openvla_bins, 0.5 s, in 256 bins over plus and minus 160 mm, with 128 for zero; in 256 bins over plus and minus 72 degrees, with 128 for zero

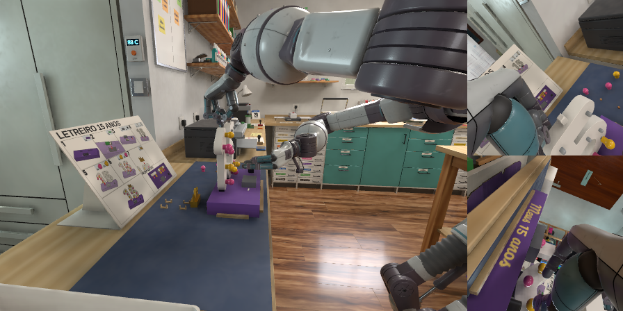R 54 31 818, -97 15 21, -19 15 -97, 17, tips 21 32 153, 23 84 155, 9 54 93. L -45 -100 752, -1 96 27, 85 15 -51, 0, tips 30 -55 100, 27 -53 151, 8 -55 93. Base. Camera 354, 0 -96 -27

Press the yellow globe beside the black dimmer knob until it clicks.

120 132 128 128 128 128 36 128 128 128 128 128 128 128 128 128 128 128 128 128 128 128 0 128 128 128 128 128 128 128 128 128 128 128 128
